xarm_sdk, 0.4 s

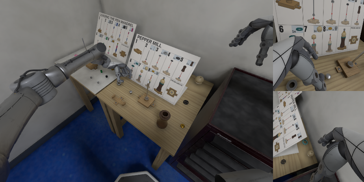R 477 -440 383, 0 0 -100, 100 0 0, 104, tips 9 -10 133, 25 112 135, 7 113 135, -11 113 131. L 686 -7 84, -60 -37 -71, -63 77 13, 28, tips 15 -20 122, 17 -81 124, 7 -47 80, -11 -44 71. Base. Camera 133 -10 624, 64 -7 -76, -11 -99 0
right.set_servo_cartesian([477.5, -439.9, 383.0, -179.9, -0.1, 90.0])
right.set_gripper_position(850)
right.move_thumb(8.8, -10.0, 133.1)
right.move_index(24.9, 112.2, 134.9)
right.move_middle(6.5, 112.7, 135.3)
right.move_ring(-11.4, 113.1, 131.3)
left.set_servo_cartesian([685.8, -7.4, 84.2, 169.7, -43.9, -133.5])
left.set_gripper_position(226)
left.move_thumb(14.7, -20.1, 122.3)
left.move_index(16.6, -80.9, 123.9)
left.move_middle(6.9, -46.7, 80.1)
left.move_ring(-11.0, -43.7, 70.9)
base.move(0.0, 0.0, 0.0)

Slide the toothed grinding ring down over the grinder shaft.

right.set_servo_cartesian([477.4, -439.9, 383.0, -179.9, 0.0, 90.0])
left.set_servo_cartesian([734.5, 47.4, 63.2, 178.0, -29.0, -141.3])
left.move_thumb(14.3, -19.7, 122.0)
left.move_index(16.7, -80.1, 123.8)
left.move_middle(6.9, -46.7, 79.8)
left.move_ring(-11.0, -43.7, 70.7)
base.move(-0.1, -0.1, 0.0)
